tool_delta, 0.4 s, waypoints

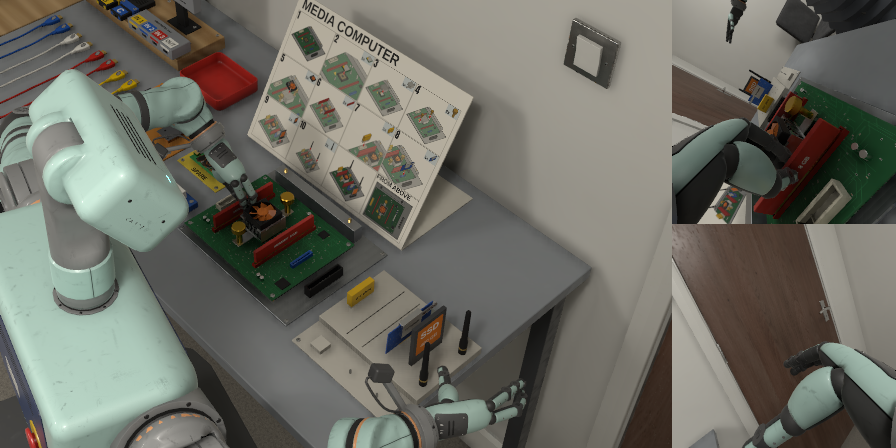R 194 1049 739, 34 34 87, 94 -11 -33, 81, tips 13 -10 103, 18 89 104, 3 90 105. L -156 1259 1272, 25 97 0, -66 17 73, 0, tips 11 -36 103, 18 -48 105, 4 -49 106. Base. Camera 1306, 1 72 69, 100 -1 0

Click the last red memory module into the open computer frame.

R500500501 L501500501500501500503t499502500i500498500m500499500 B500500500
